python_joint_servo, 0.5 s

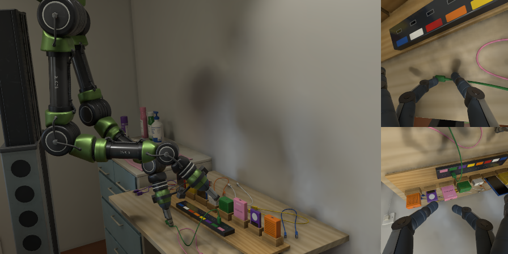R joints 15 -13 99 -9 -40 -104, 508 -271 194, 54 40 -74, -38 90 21, 66, tips 0 -21 145, 12 104 128, -12 21 147. L joints -46 8 56 12 -43 122, 389 -51 33, 22 31 -92, -2 -95 -33, 66, tips 0 22 154, 12 -103 129, -12 -19 148. Torso joints 830. Base. Camera 162 -1550 748, 21 95 -23, 97 -23 -5
right.servo_j([0.260, -0.233, 1.727, -0.151, -0.706, -1.822])
right.gripper.move(0.066)
right.move_thumb(0.000, -0.021, 0.145)
right.move_index(0.012, 0.104, 0.128)
right.move_middle(-0.012, 0.021, 0.147)
left.servo_j([-0.811, 0.134, 0.986, 0.211, -0.746, 2.123])
left.gripper.move(0.066)
left.move_thumb(0.000, 0.022, 0.154)
left.move_index(0.012, -0.103, 0.129)
left.move_middle(-0.012, -0.019, 0.148)
torso.move(0.830)
base.move(0.000, 0.000, 0.000)

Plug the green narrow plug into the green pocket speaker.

right.move_middle(-0.012, 0.022, 0.147)
left.servo_j([-0.811, 0.103, 1.082, 0.197, -0.810, 2.142])
left.gripper.move(0.073)
left.move_thumb(0.000, 0.028, 0.155)
left.move_index(0.012, -0.104, 0.129)
left.move_middle(-0.012, -0.020, 0.147)
